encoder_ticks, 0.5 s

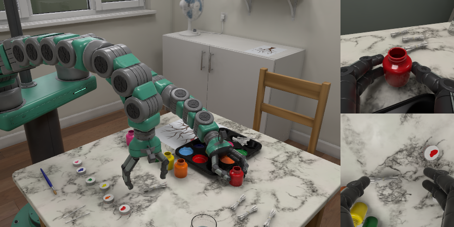R joints 8 24 0 5 0 29 123, 815 -317 815, -1 0 -100, -65 -76 1, 87, tips 0 -54 146, 12 50 147, -12 50 146. L joints -6 35 -3 0 75 9 3, 1033 -114 771, 73 -61 -32, -65 -76 -5, 40, tips 0 29 146, 12 -29 146, -12 -28 146. Camera 1228 -961 1389, -41 80 -43, 89 46 0
2136,2326,2046,2102,2045,2382,3452,87,0,-54,146,12,50,147,-12,50,146,1985,2445,2011,2048,2900,2150,2077,40,0,29,146,12,-29,146,-12,-28,146

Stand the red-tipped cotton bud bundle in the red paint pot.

2220,2327,1986,2100,2085,2383,2918,52,0,-40,139,12,26,130,-12,26,130,1985,2445,2011,2048,2900,2150,2077,25,0,21,144,12,-22,145,-12,-23,145
